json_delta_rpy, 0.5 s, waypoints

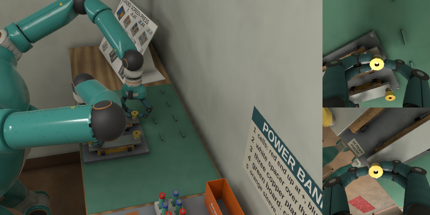R 340 -60 865, 0 1 -100, 87 -50 0, 23, tips 0 -24 130, 12 16 131, -12 16 131. L 509 58 866, -1 0 -100, 88 -48 -1, 22, tips 0 23 129, 12 -16 131, -12 -15 130. Base. Camera 331 -1036 1690, 20 79 -58, 97 -24 1

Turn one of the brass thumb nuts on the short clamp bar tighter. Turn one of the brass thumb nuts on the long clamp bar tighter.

{"right": {"position": {"x": -0.4, "y": -0.1, "z": 0.0}, "rotation": {"roll": 0.0, "pitch": 0.0, "yaw": -32.9}, "grip": 0.01, "thumb": {"thumb_x": 0.0, "thumb_y": 17.4, "thumb_z": -9.3}, "index": {"index_x": 0.0, "index_y": -13.2, "index_z": -7.4}, "middle": {"middle_x": 0.0, "middle_y": -13.5, "middle_z": -7.4}}, "left": {"position": {"x": 0.0, "y": -0.6, "z": 0.2}, "rotation": {"roll": -0.1, "pitch": -0.5, "yaw": -33.0}, "grip": 0.01, "thumb": {"thumb_x": 0.0, "thumb_y": -12.0, "thumb_z": -5.0}, "index": {"index_x": 0.0, "index_y": 8.8, "index_z": -4.9}, "middle": {"middle_x": 0.0, "middle_y": 9.1, "middle_z": -4.6}}, "base": {"forward": -0.1, "left": 0.0, "turn_left": 0.0}}
